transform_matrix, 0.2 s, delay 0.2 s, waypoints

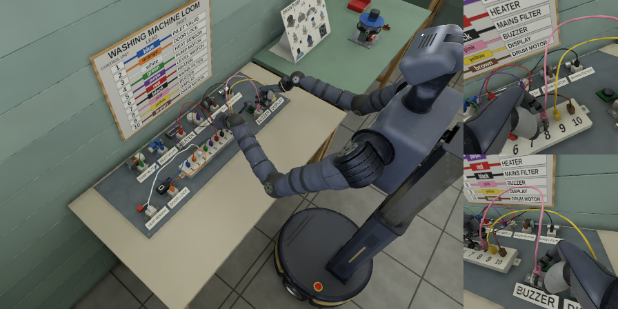R 646 -98 68, -4 63 -78, 100 5 -2, 6, tips 15 32 124, 15 60 125, 6 45 63, -10 43 56, -22 42 51. L 667 109 73, 5 -36 -93, -100 -7 -3, 5, tips 15 -33 124, 16 -61 126, 7 -45 63, -10 -43 56, -22 -42 51. Base. Camera 6 826 1194, 39 -44 -81, -73 -69 3
right matrix: -0.029 0.999 -0.043 0.646 0.776 0.050 0.629 -0.098 0.630 -0.015 -0.776 0.068; gripper: 0.006; thumb: 0.015 0.032 0.124; index: 0.015 0.060 0.125; middle: 0.006 0.045 0.063; ring: -0.010 0.043 0.056; little: -0.022 0.042 0.051
left matrix: 0.055 -0.997 0.049 0.667 -0.930 -0.069 -0.360 0.109 0.362 -0.026 -0.932 0.073; gripper: 0.005; thumb: 0.015 -0.033 0.124; index: 0.016 -0.061 0.126; middle: 0.007 -0.045 0.063; ring: -0.010 -0.043 0.056; little: -0.022 -0.042 0.051
base: 0.000 0.000 0.000

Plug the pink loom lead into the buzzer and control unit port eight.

right matrix: -0.037 0.998 -0.046 0.646 0.783 0.058 0.619 -0.098 0.621 -0.013 -0.784 0.064; gripper: 0.000; thumb: 0.016 0.045 0.120; index: 0.017 0.046 0.120; little: -0.021 0.041 0.052
left matrix: 0.067 -0.996 0.066 0.667 -0.930 -0.086 -0.356 0.109 0.360 -0.038 -0.932 0.067; gripper: 0.000; thumb: 0.017 -0.047 0.120; index: 0.018 -0.046 0.121; little: -0.021 -0.041 0.052
base: 0.000 0.000 -0.001
